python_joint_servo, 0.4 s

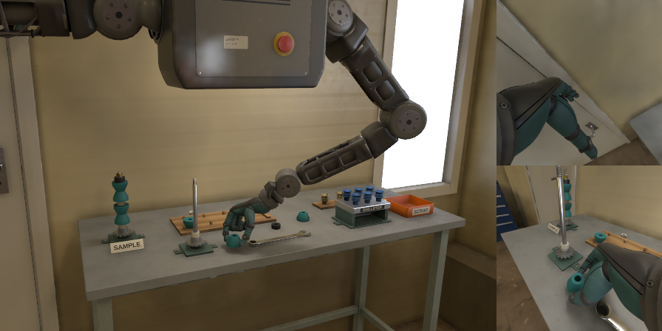R joints -17 46 -56 111 9 -16 44, 159 -54 31, -25 43 -87, 87 49 0, 24, tips 15 19 124, 15 72 125, 7 44 69, -10 40 61. L joints 18 85 14 115 83 -88 24, 456 444 598, 0 0 -100, -100 0 0, 96, tips 15 12 123, 21 -106 124, 4 -106 125, -13 -107 122. Torso joints 564. Base. Camera -863 361 509, 89 -40 -23, -41 -91 1
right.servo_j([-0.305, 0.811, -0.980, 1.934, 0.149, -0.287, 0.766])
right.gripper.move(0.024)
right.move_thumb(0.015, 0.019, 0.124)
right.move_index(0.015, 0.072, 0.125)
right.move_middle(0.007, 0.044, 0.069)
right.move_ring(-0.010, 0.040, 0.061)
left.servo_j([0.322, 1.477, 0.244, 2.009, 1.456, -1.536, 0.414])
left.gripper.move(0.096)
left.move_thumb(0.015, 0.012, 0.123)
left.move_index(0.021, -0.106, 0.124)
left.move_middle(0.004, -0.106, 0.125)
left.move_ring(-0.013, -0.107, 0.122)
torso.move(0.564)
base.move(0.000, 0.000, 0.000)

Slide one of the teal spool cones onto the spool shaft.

right.servo_j([-0.243, 0.888, -0.954, 2.219, 0.211, -0.532, 0.811])
right.gripper.move(0.009)
right.move_thumb(0.015, 0.026, 0.123)
right.move_index(0.015, 0.066, 0.124)
right.move_middle(0.007, 0.044, 0.065)
right.move_ring(-0.010, 0.041, 0.057)
left.servo_j([0.321, 1.475, 0.245, 2.009, 1.455, -1.536, 0.413])
